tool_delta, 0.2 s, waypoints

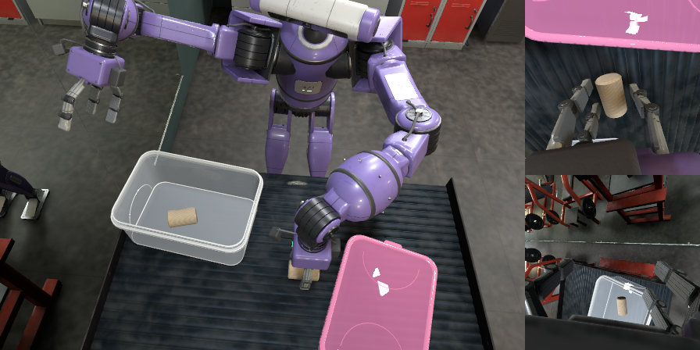R -403 639 601, -37 79 -49, 15 57 81, 128. L 109 897 360, 0 100 0, -9 0 -100, 66. Camera 932, 0 81 58, 100 0 0

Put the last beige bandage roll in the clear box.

R500500500500500500501 L500499509500500500500
